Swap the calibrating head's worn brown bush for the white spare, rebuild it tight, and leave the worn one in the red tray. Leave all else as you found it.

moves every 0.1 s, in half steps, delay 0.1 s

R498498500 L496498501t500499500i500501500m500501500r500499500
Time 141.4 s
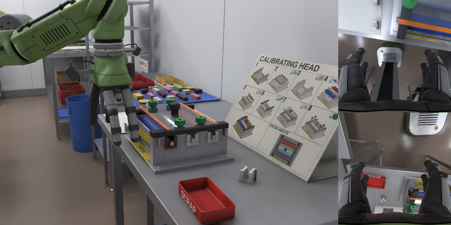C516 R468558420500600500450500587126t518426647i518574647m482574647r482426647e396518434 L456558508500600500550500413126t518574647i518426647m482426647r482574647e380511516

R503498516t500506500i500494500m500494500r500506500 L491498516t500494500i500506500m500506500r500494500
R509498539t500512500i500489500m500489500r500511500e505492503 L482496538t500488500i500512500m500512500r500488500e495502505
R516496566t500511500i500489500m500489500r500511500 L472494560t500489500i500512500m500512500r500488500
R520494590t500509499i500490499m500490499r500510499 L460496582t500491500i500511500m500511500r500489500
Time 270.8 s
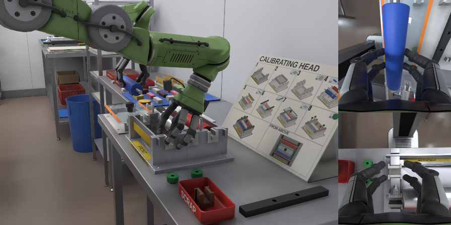C516 R499580462454587481461500592040t518473647i518528647m482528647r482472647e463507435 L461561558481598492590521537036t519526646i518474646m482474646r482526645e410503519

R500482498 Li498549470m498549470r498452471
R497466496t500503500i500496500m500497500r500503500 Li498549470m498549470r498452471
R497456496t500509500i500491500m500492500r500508500 Li498549470m498549470r498452471
R498450498502496500500t500512500i500487500m500488500r500512500 Li498549470m498549470r498452471
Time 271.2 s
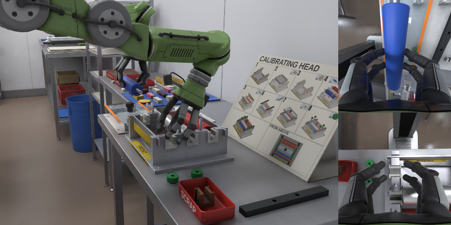C516 R499575462454587481461500592037t518474647i518527647m482526647r482474647e463505435 L461561558481598492590521537036t519526646i518474646m482474646r482526645e410503519

R494450501513480496500t500511500i500488500m500488500r500512500e483464493 Li498549470m498549470r498452471
R489454504525464490500t500507498i500489497m500490497r500510497 Li498549470m498549470r498452471
R479462510527456489500t500502500i500497500m500498500r500502500 Li498549470m498549470r498452471
R473472519526454487500t500504499i500494498m500495499r500505499 Li498549470m498549470r498452471
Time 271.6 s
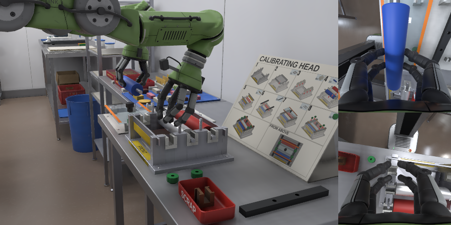C516 R497565463463591484444491583010t518486646i518513646m482513645r482487645e457499432 L461561558480598492590521537036t519526646i518474646m482474646r482526645e410503519

R468484526524452486500t500512496i500484493m500484494r500516494e450516482 Li498549470m498549470r498452471
R464492527522452486500t500502499i500497499m500498499r500502499 Li498549470m498549470r498452471
R462496527520452486500t500496501i500505502m500504502r500496502 Li498549470m498549470r498452471
R462498529520450484500t500495502 Li498549470m498549470r498452471
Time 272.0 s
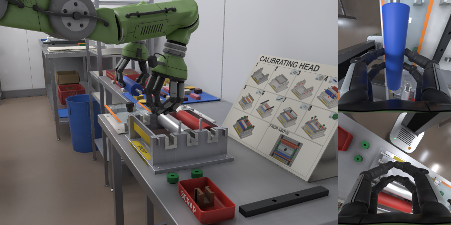C516 R491562469478597490417487555000t518491645i518506644m482508644r482492644e446501428 L461561558480598492590521537036t519526646i518474646m482474646r482526645e410504519

R462500527517450483500i500505502 Li498549470m498549470r498452471
R462500527515450483500 Li498549470m498549470r498452471
R462500527513450481500 Li498549470m498549470r498452471
R464504527511450480500 Li498549470m498549470r498452471
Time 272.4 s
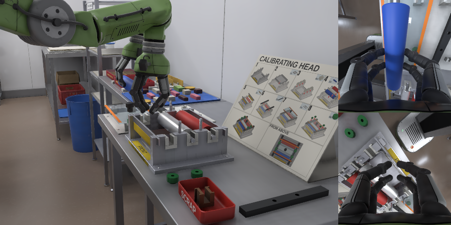C516 R483562476494600497402494518009t518487646i518512646m482513646r482488646e436504423 L461561558481598492590521537036t519526646i518474646m482474646r482526645e410504519

R468512526511450480500 Li498549470m498549470r498452471
R474522523508450478500 Li498549470m498549470r498452471
R482532515506450477500 Lt500466485i498549470m498549470r498452471
R493540507504454479500 Li498549470m498549470r498452471
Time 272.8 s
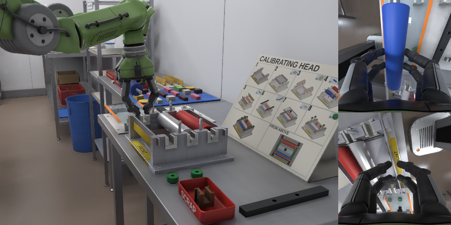C516 R478566482510599504403511479009t518487646i518513646m482513646r482487646e429508417 L461561558481598492590521537036t519526646i518474646m482474646r482526645e410504519

R501538504502472487500 Li498549470m498549470r498452471
R504534501 Li498549470m498549470r498452471
R504530499 Li498549470m498549470r498452471
R502524498 Li498549470m498549470r498452471
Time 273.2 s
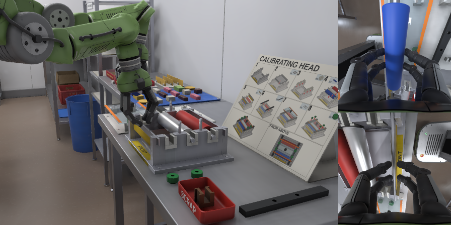C516 R478574484517598507409518463009t518487646i518513646m482513647r482487646e426511414 L461561558481598492590521537036t519526646i518474646m482474646r482526645e410504519

R502516500 Li498549470m498549470r498452471
R500510498t500502500i500498500m500497500r500503500 Li498549470m498549470r498452471
Rt500505500i500495500m500495500r500505500 Li498549470m498549470r498452471
Li498549470m498549470r498452471
